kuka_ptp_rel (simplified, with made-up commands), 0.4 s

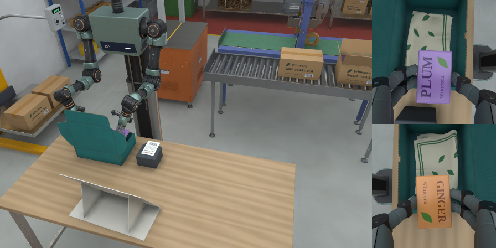R joints 12 -5 93 18 -103 5, 480 -113 158, 0 40 -92, 100 0 0, 50, tips 0 -34 145, 12 33 147, -12 33 146. L joints 10 -6 95 18 -104 6, 471 114 159, 0 -39 -92, -100 0 0, 50, tips 0 34 145, 12 -33 146, -12 -33 146. Torso joints 881. Base. Camera 1692 905 1297, -75 -24 -62, -28 96 -4

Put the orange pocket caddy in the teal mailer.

R: PTP_REL {A1 0.43, A2 -2.12, A3 -10.87, A4 -2.92, A5 10.40, A6 -2.66}
R: GRIP(35.5)
L: PTP_REL {A1 2.42, A2 -0.64, A3 -14.09, A4 1.63, A5 10.83, A6 -3.08}
L: GRIP(35.3)
